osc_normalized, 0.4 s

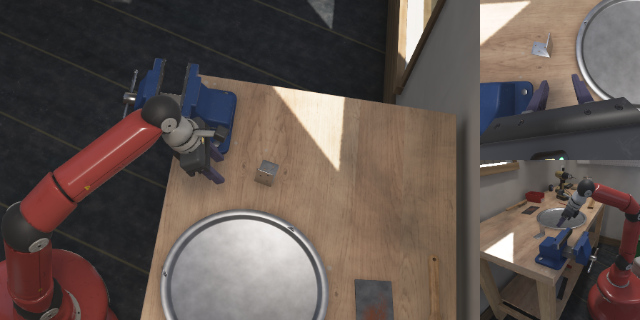R 502 -98 970, 38 -38 -84, -59 -81 9, 46. Camera -5 -658 2435, 34 33 -88, 79 -60 8

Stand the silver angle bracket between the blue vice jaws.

[0.390, -0.218, -0.001, -0.099, -0.271, -0.241, 0.17]
